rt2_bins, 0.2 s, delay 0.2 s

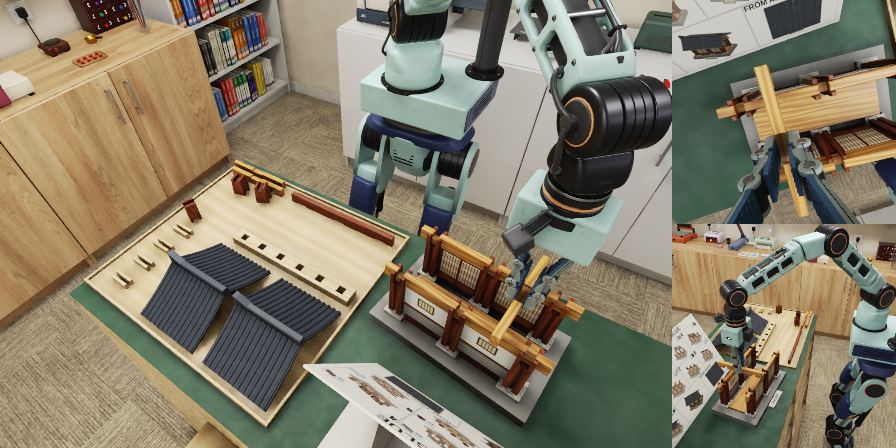R 475 412 194, 0 -1 -100, -10 -100 1, 11. Base. Camera 880 407 691, -54 -43 -72, -57 82 -6

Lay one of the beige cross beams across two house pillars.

0 128 136 122 128 128 128 255 128 128 128
